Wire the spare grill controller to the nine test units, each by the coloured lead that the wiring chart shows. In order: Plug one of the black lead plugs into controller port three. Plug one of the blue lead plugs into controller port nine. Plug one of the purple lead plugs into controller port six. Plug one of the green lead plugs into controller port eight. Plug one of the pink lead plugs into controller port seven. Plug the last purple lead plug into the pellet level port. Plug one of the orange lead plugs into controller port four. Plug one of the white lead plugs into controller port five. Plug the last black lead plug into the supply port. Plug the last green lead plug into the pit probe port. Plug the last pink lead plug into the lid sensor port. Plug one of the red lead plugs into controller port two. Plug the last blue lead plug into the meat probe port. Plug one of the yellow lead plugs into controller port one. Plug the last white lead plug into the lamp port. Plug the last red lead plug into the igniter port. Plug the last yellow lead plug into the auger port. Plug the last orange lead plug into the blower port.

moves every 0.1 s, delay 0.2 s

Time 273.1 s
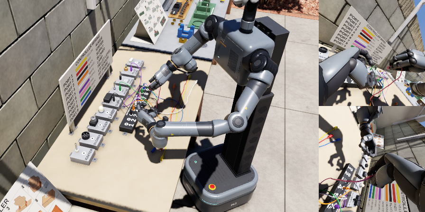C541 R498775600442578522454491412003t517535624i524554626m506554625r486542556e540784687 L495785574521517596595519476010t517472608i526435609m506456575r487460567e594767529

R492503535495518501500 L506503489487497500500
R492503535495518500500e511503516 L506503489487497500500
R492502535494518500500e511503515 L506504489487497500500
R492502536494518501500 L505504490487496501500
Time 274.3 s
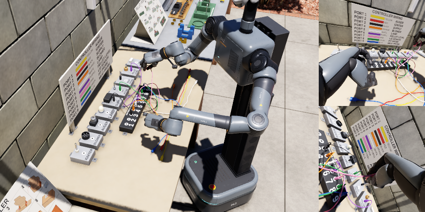C541 R488778647466587536406473477003t517535624i524554626m506554625r486542556e557790705 L502792559508568572598506483010t517472608i526435609m506456575r487460567e611752512

R492502535494517500500e509502503 L506507490487497500500
R492502536494518500500e508502502 L505511491487497500500
R492503536495518501500 L505514492487497500500
R492505536495518501500 L505516492487497500500
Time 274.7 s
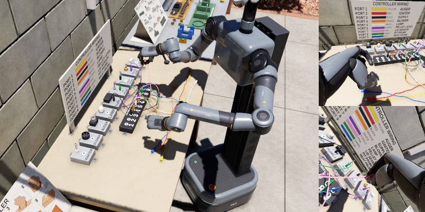C541 R485779662475590536404472504003t517535624i524554626m506554625r486542556e562791707 L504795554505581558599504486010t517472608i526435609m506456575r487460567e614745509

R492506536495518500500 L505517492487496500500
R492505536494517501500 L505518492487496500500
R492506536494517501500 L505518492487497501500
R493507537495517501500e500500501 L505517492487497501500
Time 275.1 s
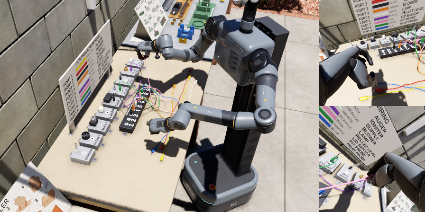C541 R481781678484593533409473533003t517535624i524554626m506554625r486542556e565792706 L506802550503591541600501491010t517472608i526435609m506456575r487460567e616743508

R493506537495518501500e498499501 L505517493487497500500
R492506537495518500500 L504518494488497500500
R492507536494518500500 L503520494489497501500
R492507536494517501500 L502523496490498501500
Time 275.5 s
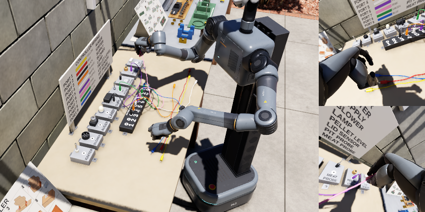C541 R477783694491596528422476557003t517535624i524554626m506554625r486542556e565792706 L509810546501597523600500496010t517472608i526435609m506456575r487460567e618745509

R493506536495517501500 L502525498491498500500
R493506537495517501500 L501525500493498500500
R492506537494518501500e488495501 L500523501494499500500
R492507536495517500500 L500518501495499500500
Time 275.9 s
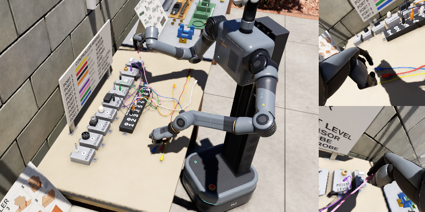C541 R474786709497598520440482578003t517535624i524554626m506554625r486542556e563792704 L510820543500600508600500499010t517472608i526435609m506456575r487460567e618752511

R493509534495516500500 L500512501
R495517527496513501500 L500506500499500500500
R497525518498509501500
R499533509499505500500
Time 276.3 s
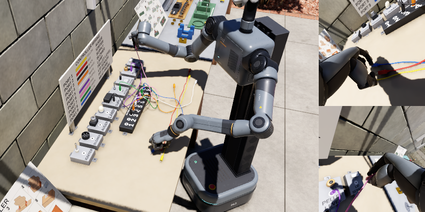C541 R470790725501599512462490592003t517535624i524554626m506554625r486542556e557790704 L509828544500600501600500501010t517472608i526435609m506456575r487460567e617757513

R500538503 L500499500
R500537501
R500531500e512505500
R500521500
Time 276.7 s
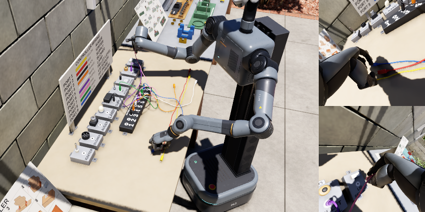C541 R469803730502600509470492595003t517535624i524554626m506554625r486542556e560791702 L510828544500600501600500501010t517472608i526435609m506456575r487460567e617758514

R500512500
R500505499
hold
R501500500
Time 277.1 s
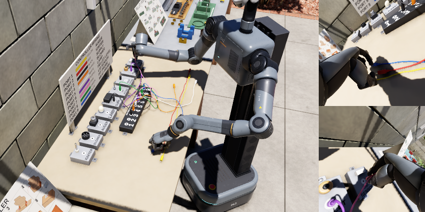C541 R469814730502600509470492595003t517535624i524554626m506554625r486542556e563793702 L509828544500600501600500501010t517472608i526435609m506456575r487460567e617758513

hold
hold
hold
R500501500 L502504503499500497500
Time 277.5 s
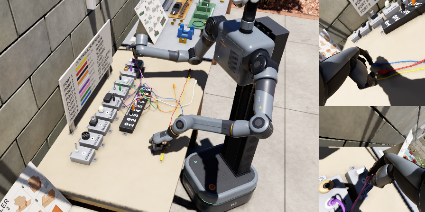C541 R469814730502600509470492595003t517535624i524554626m506554625r486542556e563793702 L509828544500600501600500501010t517472608i526435609m506456575r487460567e617758513

R499502500499500501500 L504508505497501494500
R499503500 L504511507497502493500
R500503500 L504514507497501492500e487499503
R500503500 L503513504
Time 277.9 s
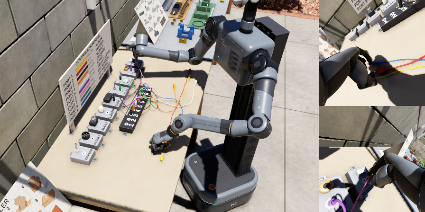C541 R469815730501600508470492595003t517535624i524554626m506554625r486542556e564793702 L511830545505600498600495500010t517472608i526435609m506456575r487460567e615758514

R500503500 L501510502499500498500
R500503500 L501508501
R500503500 L501506499
R500503499 L501505499
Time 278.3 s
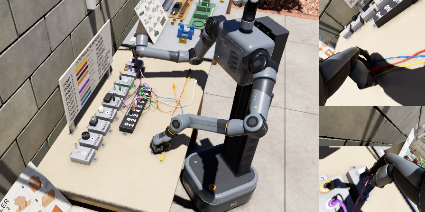C541 R469816730501600508470493595003t517535624i524554626m506554625r486542556e564793702 L512835547511599496599489499009t517472608i526436608m506456575r487460567e611759515

R500504499 L500504498500500499500
hold
L500503499i500498502
hold
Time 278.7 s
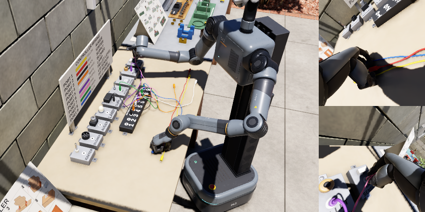C541 R469817730501600508470492595003t517535624i524554626m506554625r486542556e564793702 L512836547511599496599489499009t517472608i526436608m506456575r487460567e611759516

hold
Li500498501
hold
Rt503523491i499486494m500488494
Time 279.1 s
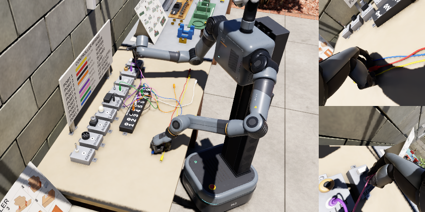C541 R469817730501600508470492595003t517535624i524554626m506554625r486542556e564793702 L512836547511599496599489499009t517472608i525436609m506456575r487460567e611759516

R499505500t503528489i499483493m500486493
R500508500t504528488m500486492 Li500497501
R500511500
R500513501500500500500t504529488
R500514501
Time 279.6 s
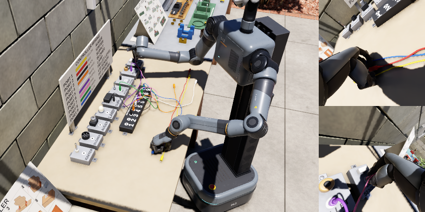C541 R469818730500600508470492595002t517535624i524554626m506553625r486542556e565793701 L512836547511599496599489499009t517472608i526436609m506456575r487460567e611759516

R500516501
R500516501
Li500499501
Li500499501
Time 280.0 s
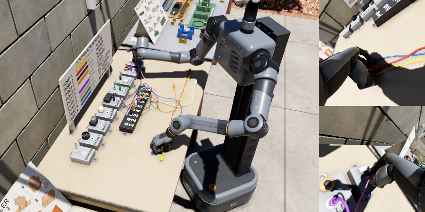C541 R469820730499600509470492595002t517535624i524554626m506553624r486542556e565794701 L512836546511599496599489499010t517472608i526434609m506456575r487460567e611759516

hold
Lt500498500i500502501
L499502500t500496500i499505500
Lt500496500
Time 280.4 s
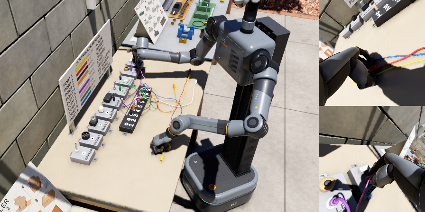C541 R469820730499600509470491595002t517535624i524554626m506553624r486542556e565794701 L512836547511599496599489499010t517472608i526435609m506456575r487460567e611759516

Li499506499
Li499506500
L499501501t500499500
L499501501t500498500i500505500
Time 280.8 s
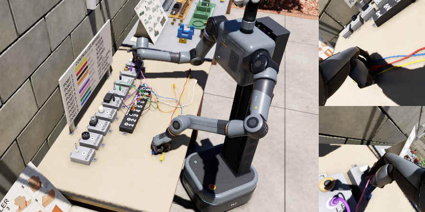C541 R469820730499600509470491595002t517535624i524554626m506553624r486542556e565794701 L512836546511599496599489499003t517468608i525440609m506456575r487460567e611759516

Lt500500499i500502499
Lt501497498i500504497m500500498r500500499
Lt501495498i500505497m500500497r500500497
Lm500500497
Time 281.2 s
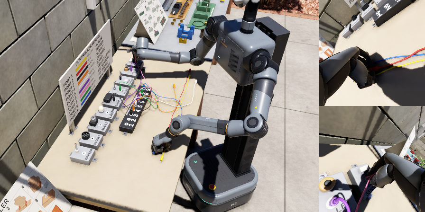C541 R469820730499600509470491595002t517535624i524554626m506553624r486542556e565794701 L512836546511599496599489499001t517468608i525444609m506456575r487460566e611759516

Lt501496499m500500497r500500497
L499502501m500500497r500500497
Lm500500497r500500497
L499501501t500496498m500500497r500500497
